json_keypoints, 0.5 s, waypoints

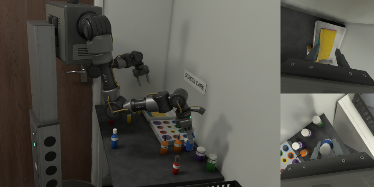R 408 -589 184, 29 -24 -93, -63 -77 0, 33. L 621 153 199, 33 -10 -94, 89 -29 35, 55. Base. Camera -414 -1382 797, 51 78 -34, 85 -52 7
{"right": {"points": [373.6, -560.5, 295.1, 425.2, -568.8, 183.8, 391.5, -609.9, 183.9]}, "left": {"points": [580.9, 164.9, 311.7, 654.1, 142.1, 212.1, 587.1, 163.6, 186.1]}, "base": [0.0, 0.0, 0.000]}

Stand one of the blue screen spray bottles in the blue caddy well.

{"right": {"points": [418.2, -490.9, 300.9, 468.5, -496.0, 189.5, 441.9, -536.4, 189.8]}, "left": {"points": [581.0, 165.4, 311.6, 654.2, 142.6, 212.0, 587.1, 164.0, 186.0]}}
